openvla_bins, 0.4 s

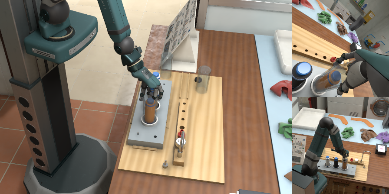R 16 2 1385, -3 75 66, 83 39 -40, 22, tips -7 22 124, 37 75 125, 6 45 69. Base. Camera 1096, 3 -75 -66

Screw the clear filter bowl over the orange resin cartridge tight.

128 128 128 128 128 128 29 134 126 126 124 130 127 128 128 128 128 128 128
